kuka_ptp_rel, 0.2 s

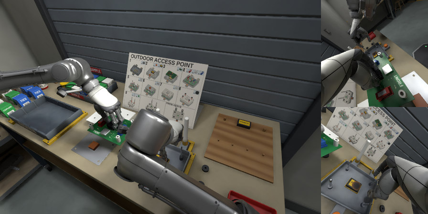R joints 42 44 -49 133 27 -106 79, 568 -168 123, 0 -1 -100, 99 -15 0, 31, tips 13 18 134, 16 83 136, 7 47 80, -11 43 71. L joints 69 50 -62 103 105 -63 -38, 606 75 134, 0 0 -100, 15 99 0, 25, tips 15 -29 134, 26 -70 135, 7 -71 135, -11 -47 60. Torso joints 744. Base. Camera 262 -271 573, 71 28 -64, 32 -95 -6

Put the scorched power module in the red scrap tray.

R: PTP_REL {A1 0.74, A2 -3.43, A3 -2.73, A4 -2.40, A5 -2.63, A6 -0.15, A7 1.11}
R: GRIP(30.6)
L: PTP_REL {A1 0.03, A2 0.00, A3 -0.02, A4 0.07, A5 -0.04, A6 0.02, A7 0.09}
L: GRIP(10.1)
